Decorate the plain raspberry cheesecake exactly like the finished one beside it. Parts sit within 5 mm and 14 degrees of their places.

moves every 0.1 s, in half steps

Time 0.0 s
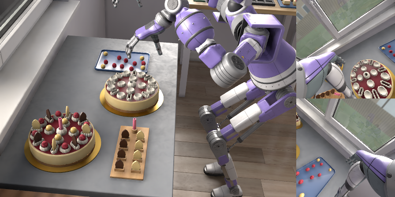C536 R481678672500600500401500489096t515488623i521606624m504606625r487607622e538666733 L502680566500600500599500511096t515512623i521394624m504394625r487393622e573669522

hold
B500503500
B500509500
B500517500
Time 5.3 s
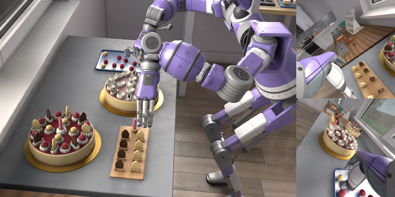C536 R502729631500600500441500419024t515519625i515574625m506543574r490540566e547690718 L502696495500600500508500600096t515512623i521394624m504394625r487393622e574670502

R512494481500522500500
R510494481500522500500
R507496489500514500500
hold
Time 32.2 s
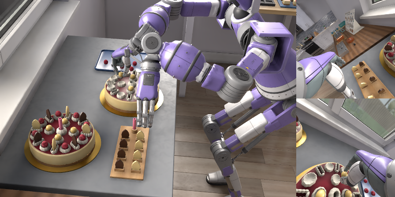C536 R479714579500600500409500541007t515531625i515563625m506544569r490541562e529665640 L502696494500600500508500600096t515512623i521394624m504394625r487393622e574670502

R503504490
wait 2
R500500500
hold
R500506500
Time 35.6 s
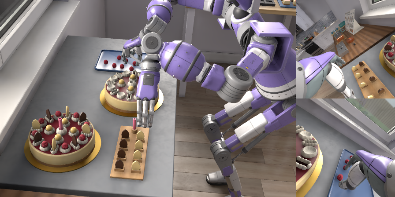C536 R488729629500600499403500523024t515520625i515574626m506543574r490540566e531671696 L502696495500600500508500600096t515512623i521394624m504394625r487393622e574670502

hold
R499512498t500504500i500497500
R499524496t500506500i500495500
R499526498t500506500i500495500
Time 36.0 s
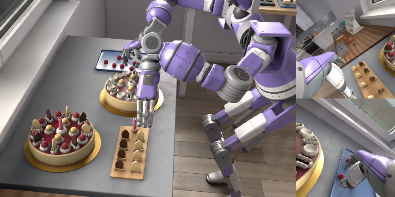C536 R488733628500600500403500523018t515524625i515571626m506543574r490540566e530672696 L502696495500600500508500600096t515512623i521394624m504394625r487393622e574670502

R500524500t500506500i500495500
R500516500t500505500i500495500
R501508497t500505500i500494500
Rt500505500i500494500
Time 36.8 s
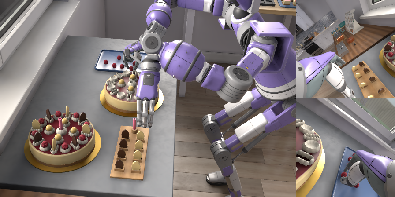C536 R488735628500600500403500523007t515531624i515562625m506544573r490540565e530674695 L502696495500600500508500600096t515512623i521394624m504394625r487393622e574670502

R497444482t500506499i501495499m500500497r500500497
R493430453m500500497r500500497
R489434427
R486442407
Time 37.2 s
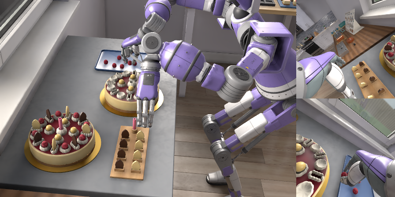C536 R486720616500600500403500523006t515532625i516562626m506544570r490541562e527668687 L502696495500600500508500600096t515512623i521394624m504394625r487393622e574670502

R487454402
R489472414
R491484431
R493492460
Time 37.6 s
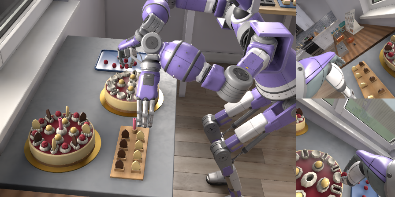C536 R484715599501600500403501523006t515532625i516562626m506544570r490541562e525665668 L502696495500600500508500600096t515512623i521394624m504394625r487393622e574670502

hold
hold
hold
hold
hold
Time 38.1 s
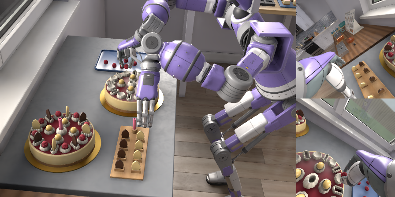C536 R483715598500600500403500523006t515532625i516562626m506544570r490541562e525664667 L502696495500600500508500600096t515512623i521394624m504394625r487393622e574670502

R499514498
R501524497
R501526497
R501520497
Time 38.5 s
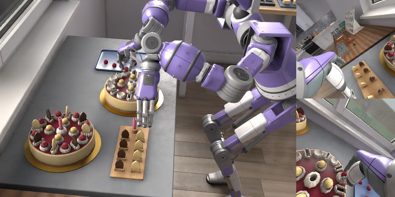C536 R483719598500600500403500523006t515532625i516562626m506544570r490541562e524666666 L502696495500600500508500600096t515512623i521394624m504394625r487393622e574670502

R500510500
hold
R500500500
hold
Rt501504499i500496499
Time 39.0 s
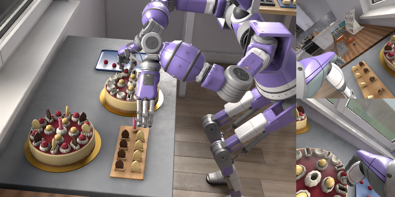C536 R483720598500600500403500523006t515532625i516562626m506544570r490541562e524667666 L502696495500600500508500600096t515512623i521394624m504394625r487393622e574670502

R500502500t500501500i500499500
Rt500499500i500501500
Rt500499500i500501500
Rt500498500i500502500
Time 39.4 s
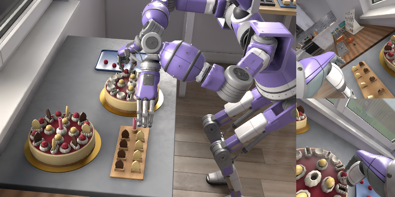C536 R483720598500600500403500523008t515531625i516563626m506544570r490541562e524667666 L502696495500600500508500600096t515512623i521394624m504394625r487393622e574670502

Rt500498500i500503500
R499498503t500494500i500506500m500500501r500500501
R499482509500494500500t500490500i500510500m500500502r500500502
R496470519500486500500i499507500m500500502r500500503
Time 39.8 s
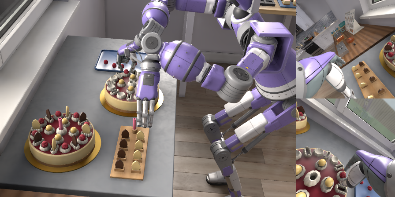C536 R483719599500600500402500522017t515524625i516570626m506544571r490541563e524666668 L502696495500600500508500600096t515512623i521394624m504394625r487393622e574670502

R494480534500476500500m500500502r500500503
R491498548500468500500m500500503
R488510558500462500500
R488514558500462500500
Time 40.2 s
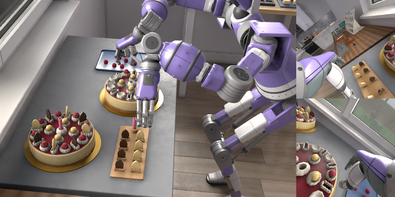C536 R481717608500600500400500499024t515520625i515574626m507543574r490541566e526666682 L502696495500600500508500600096t515512623i521394624m504394625r487393622e574670502

R489516556500462500500
R489518556500462500500
R489520556500464500500
R489522556500462500500
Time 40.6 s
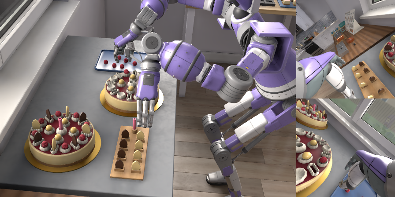C536 R479721621500600500404500471024t515520625i515574626m507543574r490541566e531669698 L502696495500600500508500600096t515512623i521394624m504394625r487393622e574670502

R490524553500462500500
R489528551499464498500
R491530544500468500500
R493530533500474500500
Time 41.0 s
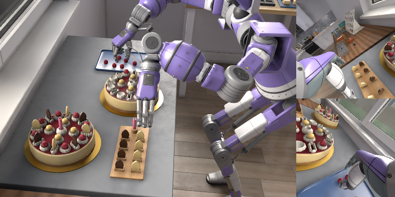C536 R477727632500600500416500446024t515520625i515574626m507543574r490541566e537673709 L502696495500600500508500600096t515512623i521394624m504394625r487393622e574670502

R497518516500486500500
R498508505
hold
hold
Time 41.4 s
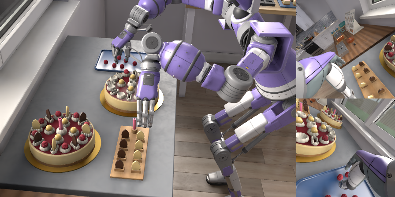C536 R476729634500600500420500441024t515520625i515574626m507543574r490541566e538675710 L502696495500600500508500600096t515512623i521394624m504394625r487393622e574670502

R502512499t500505500i500496500
R503524497t500507500i500493500
R503528497t500507500
R502524499t500506500i500493500
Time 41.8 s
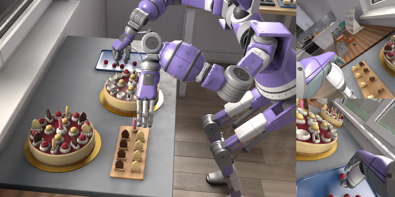C536 R477733633500600500420500441015t515526625i515568626m507543574r490541566e538676710 L502696495500600500508500600096t515512623i521394624m504394625r487393622e574670502

R500516500t500506500i500493500
R500508500t500505500i501493500
R500504500t500506500i501493500
Rt501504499i501495499
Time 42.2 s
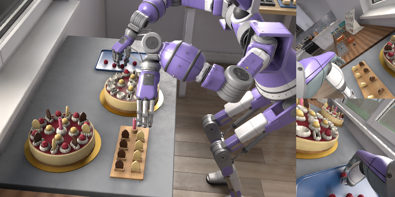C536 R477736633500600500419500441008t515530625i515562627m507544574r490541566e538677710 L502696495500600500508500600096t515512623i521394624m504394625r487393622e574670502

Rt501505498i501495498m500500498r500500498
R500498500m500500497r500500497
R499476496m500500497
R498452488t500504499i500496499m500500497r500500498e496472495
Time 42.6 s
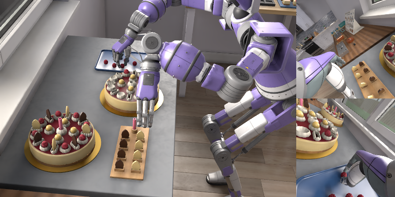C536 R477734633500600500419500441007t515531624i516561626m507544572r490541563e538677710 L502696495500600500508500600096t515512623i521394624m504394625r487393622e574670502

R497442463
R493442436
R488450419
R487460415
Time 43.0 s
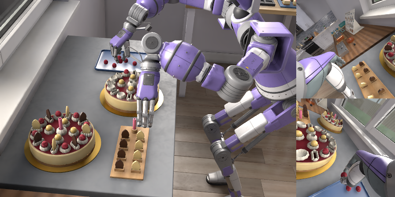C536 R475722620500600500420500441007t515531624i515561626m507544570r490541562e532671700 L502696495500600500508500600096t515512623i521394624m504394625r487393622e574670502

R487468411
R488472406
R488478406
R489482408
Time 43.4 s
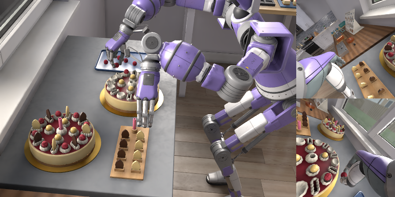C536 R472715600500600500420500441007t515531624i515561626m507544570r490541562e526668682 L502696495500600500508500600096t515512623i521394624m504394625r487393622e574670502

R491492424
R493500441
R497504469
R498502490
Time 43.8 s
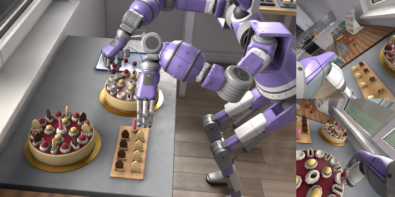C536 R471715587500600500419500441007t515531624i515561626m507544570r490541562e524668669 L502696494500600500508500600096t515512623i521394624m504394625r487393622e574670502

hold
hold
R499512498
R499522496
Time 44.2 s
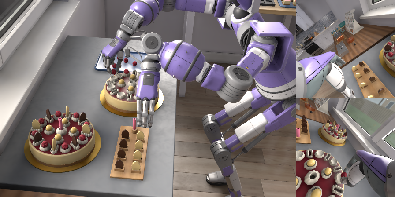C536 R471716587500600500419500441007t515531624i515561626m507544570r490541562e524668669 L502696495500600500508500600096t515512623i521394624m504394625r487393622e574670502

R499524498e498506494
R500520500e499502498
R500510500
hold
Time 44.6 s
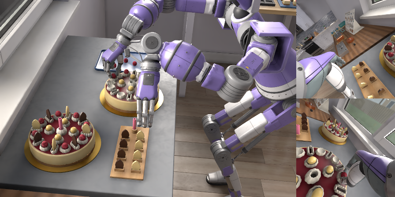C536 R470720587500600500420500441007t515531624i515561626m507544570r490541562e524669669 L502696495500600500508500600096t515512623i521394624m504394625r487393622e574670502

hold
hold
R500500500t500502499i500498499
Rt499500500i500499500
R500502500t500499500i500501500
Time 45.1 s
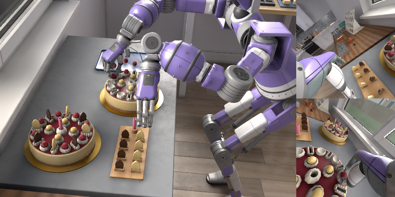C536 R470720587500600500419500441008t515530624i515562626m507544570r490541562e524669669 L502696495500600500508500600096t515512623i521394624m504394625r487393622e574670502

Rt500498500i500502500
Rt501498500i500503500
R500496500t500497500i499503500
R499480509t500493500i499509500m500500502r500500502
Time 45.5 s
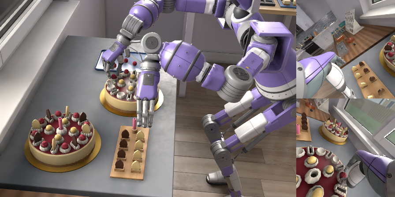C536 R470719587500600500420500441012t515527625i515565626m507544570r490541562e524669669 L502696495500600500508500600096t515512623i521394624m504394625r487393622e574670502

R498466524500502500500t500492500i500510500r500500503
R497476555500506500500m500500502
R494498581500508500500m500500502r500500502
R493512595500510500500m500500502
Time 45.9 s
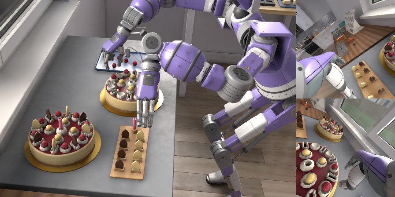C536 R469716601499600500417499445024t515520624i515574626m507544573r490541565e525667679 L502696495500600500508500600096t515512623i521394624m504394625r487393622e574670502

R494518596499510498500
R495522594499508498500
R494526592502508499500
R494532590502510499500
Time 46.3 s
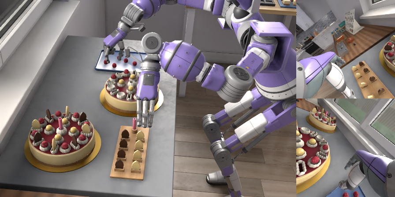C536 R468721621500600500413500451024t515520624i515574626m507544574r490541566e530670695 L502696495500600500508500600096t515512623i521394624m504394625r487393622e574670502

R494536586500510500500
R497540570500508500500
R499538548
R498522522500502500500
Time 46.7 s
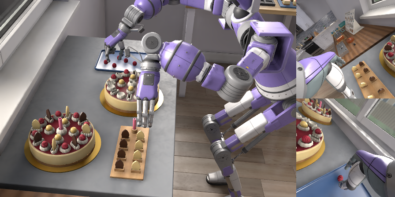C536 R467729635500600500411500455024t515520625i515574626m507544574r490541566e535674705 L502696495500600500508500600096t515512623i521394624m504394625r487393622e574670502

R498508507
hold
hold
R501512497t500506500i500493500
R500524496
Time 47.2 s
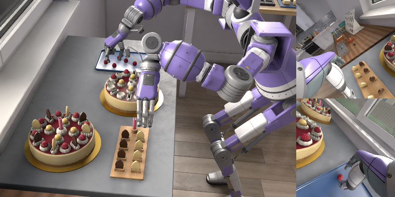C536 R467730635500600500411499455022t515521625i515573626m507544574r490541566e535675706 L502696495500600500508500600096t515512623i521394624m504394625r487393622e574670502

R501528497t500505500i500493500e495504493
R502522499t500505500i500493500
R500514500t500504500i500493500
R500510500t500505500i501493500
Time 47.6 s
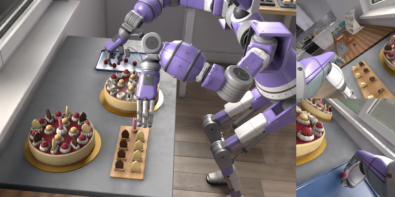C536 R467735635500600500411499455011t515528625i515563626m507544574r490541566e535676705 L502696495500600500508500600096t515512623i521394624m504394625r487393622e574670502

Rt500505500i501493500
Rt500502499i501496498
Rt500503499i500495498m500500499r500500499
R500496500m500500497r500500497
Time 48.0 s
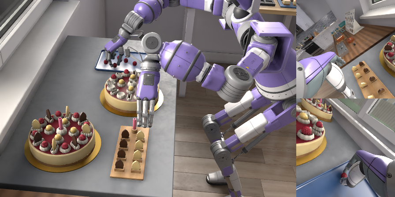C536 R468736635500600500411499455008t515528625i516560626m507544574r490541565e535676705 L502696495500600500508500600096t515512623i521394624m504394625r487393622e574670502

R500472494t500504499
R500446483m500500497r500500498
R501436452
R503438422
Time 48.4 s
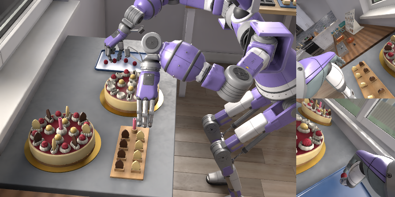C536 R468726630500600499411499455008t515529624i516560626m507544570r490541562e533672702 L502695495500600500508500600096t515512623i521394624m504394625r487393622e574670502

R501448408
R502454399
R502464399
R504470398500500500500
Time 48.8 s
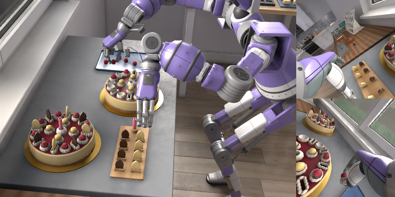C536 R468716608500600500411500455008t515529624i516560626m507544570r490541562e527667685 L502696495500600500508500600096t515512623i521394624m504394625r487393622e574670502

R503476396
R502480392
R502488392
R503496396
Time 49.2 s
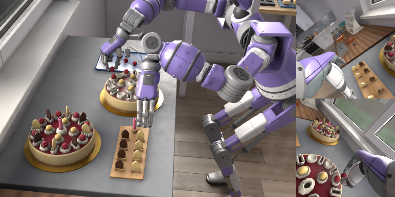C536 R469712585500600500411500455008t515529624i516560626m507544570r490541562e525665663 L502696495500600500508500600096t515512623i521394624m504394625r487393622e574670502

R504510415
R502522437
R501518468
hold
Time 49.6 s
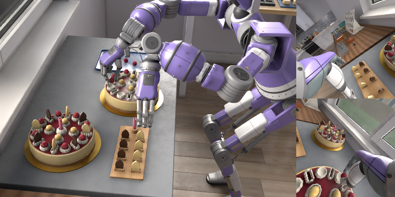C536 R469715570500600500411500455008t515529624i516560626m507544570r490541562e526667649 L502696494500600500508500600096t515512623i521394624m504394625r487393622e574670502

R500500500
hold
hold
R497510497
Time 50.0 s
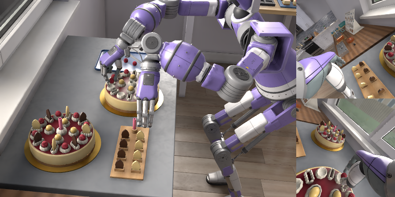C536 R469715570500600500411500455008t515529624i516560626m507544570r490541562e526667649 L502696495500600500508500600096t515512623i521394624m504394625r487393622e574670502

R496522495
R498524494
R499520498
R500510500t501504499i500497499r500500499
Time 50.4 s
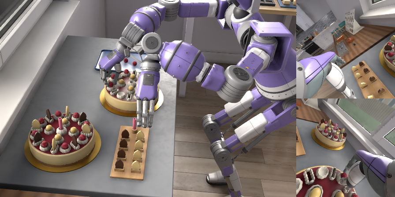C536 R469719569500600500411500455008t515529624i516560626m507544570r490541562e526670648 L502696495500600500508500600096t515512623i521394624m504394625r487393622e574670502

hold
hold
R500500500t500502500i500498500
R498502501t499500500i500499500r500500501
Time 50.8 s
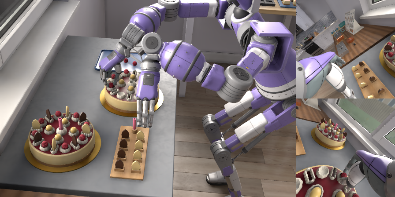C536 R469720570500600500411500455008t515529624i515560626m507544570r490541561e526670648 L502696495500600500508500600096t515512623i521394624m504394625r487393622e574670502

Rt500499500i500501500
Rt500498500i500502500
Rt500498500i500503500
R503496501t500497500
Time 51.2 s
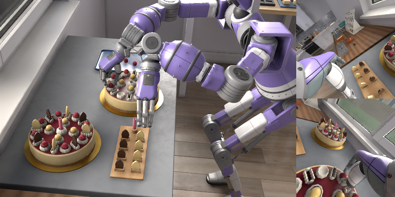C536 R469720570500600500411500455011t515527625i516562626m507544570r490541562e526670648 L502696495500600500508500600096t515512623i521394624m504394625r487393622e574670502

R504478509t500492500i499510500m500500502r500500501
R507460525500498500500t500492500i499511500r500500502
R517464556500496500500t500496500m500499503r500500503
R526480586500494500500m499500502
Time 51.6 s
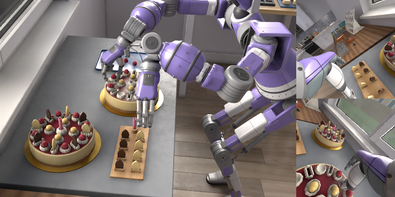C536 R471714576499600500411499454024t515519625i515573626m507544572r490541564e525666656 L502696494500600500508500600096t515512623i521394624m504394625r487393622e574670502

R531494597499494498500m499500502e498486614
R532502601501494497500
R531508599501492497500m500500501
R531512599501492497500
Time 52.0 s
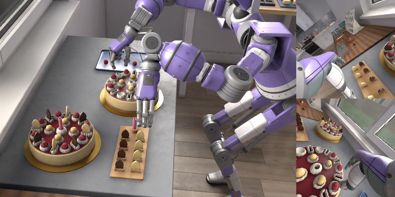C536 R478713598499600500414499450024t515519625i515574626m506543574r490541566e526665681 L502696495500600500508500600096t515512623i521394624m504394625r487393622e574670502

R532516601499494498500
R530518602500494500500
R530522602502492499500
R531526597501492497500
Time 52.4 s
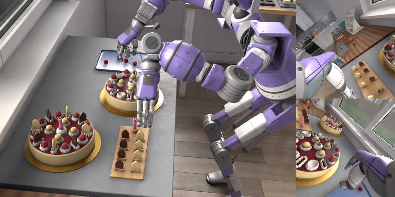C536 R484717620499600500416499445024t515520625i515574626m506543574r490541566e534668703 L502696495500600500508500600096t515512623i521394624m504394625r487393622e574670502

R530534596501494497500e556512586
R528540590500494500500
R522546569500494500500
R514548544501496497500
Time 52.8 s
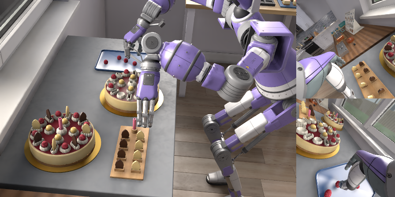C536 R490726639499600499419499441024t515520625i515574626m506543574r490541566e546672720 L502696495500600500508500600096t515512623i521394624m504394625r487393622e574670502

R506530521
hold
hold
hold
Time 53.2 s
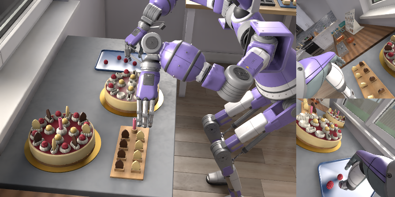C536 R491729641500600500420500441024t515520625i515574626m506543574r490541566e548673721 L502696495500600500508500600096t515512623i521394624m504394625r487393622e574670502

R501512497t500506500i500492500
R501524497
R502528499t500505500i500492500
R500524500t500505500i501492500
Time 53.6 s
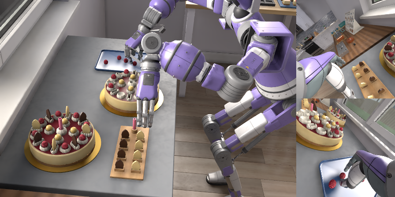C536 R491734641500600500419500441014t515525625i515566626m506543574r490541566e547675721 L502696495500600500508500600096t515512623i521394624m504394625r487393622e574670502

R500516500t500505500i501492500
R500508500t500505500i501492499
Rt500501500
Rt500504499i500494498m500500499r500500499
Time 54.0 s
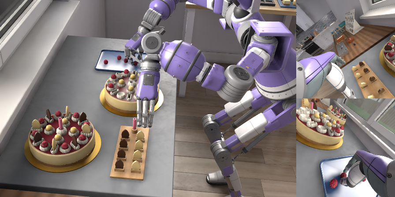C536 R491736641500600500419500441009t515528625i516560626m506543574r490541566e547676721 L502696495500600500508500600096t515512623i521394624m504394625r487393622e574670502

Rm500500497r500500498
R500498500i501496499r500500497
R499474496m500500497
R497448486
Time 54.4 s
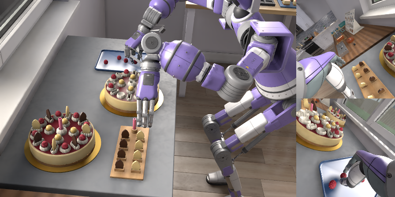C536 R491732640500600500419500441008t515528625i516559626m506544571r490541563e547675721 L502696495500600500508500600096t515512623i521394624m504394625r487393622e574670502

R495434459
R492432433
R487446415
R487456404
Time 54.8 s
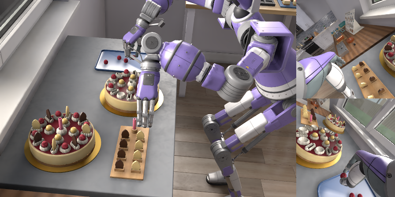C536 R489719625500600500419500441008t515528625i516559626m506544570r490541562e539670711 L502696495500600500508500600096t515512623i521394624m504394625r487393622e574670502

R487466402
R488470400
R488476400e462480412
R487480398e468478405
